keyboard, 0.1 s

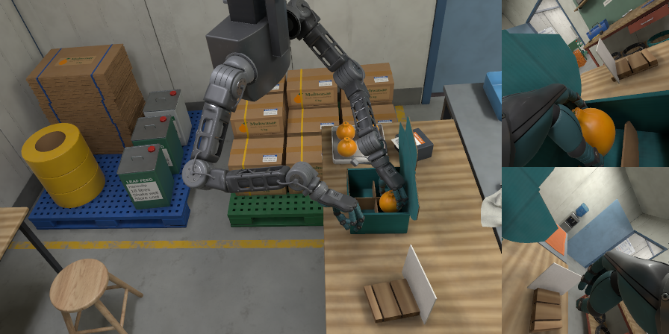R 145 1099 823, 21 91 -36, 88 -34 -33, 14, tips 15 32 124, 24 61 126, 7 61 125, -10 40 66. L 327 1260 1041, 10 98 -16, -52 19 83, 70, tips 16 1 125, 24 -85 126, 7 -83 125, -10 -43 55. Base. Camera 2227, -10 69 71, 99 15 0

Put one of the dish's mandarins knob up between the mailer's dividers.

L> f16 s1 x15
